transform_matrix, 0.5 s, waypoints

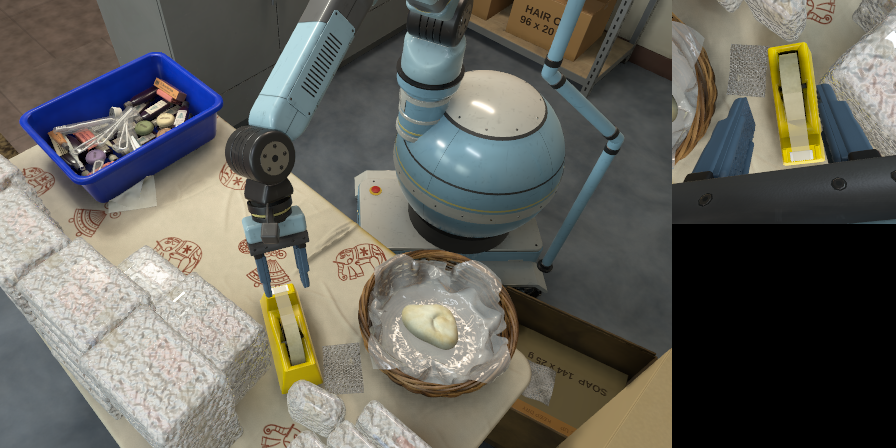R 505 782 229, -15 47 -87, 95 31 0, 52. Camera 428 1258 1003, -1 -61 -79, -100 0 1
matrix: -0.269 0.952 -0.147 0.505 0.829 0.307 0.468 0.782 0.490 0.004 -0.872 0.229; gripper: 0.052

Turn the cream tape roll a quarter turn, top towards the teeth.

matrix: -0.246 0.959 -0.139 0.509 0.832 0.282 0.477 0.786 0.497 0.002 -0.868 0.226
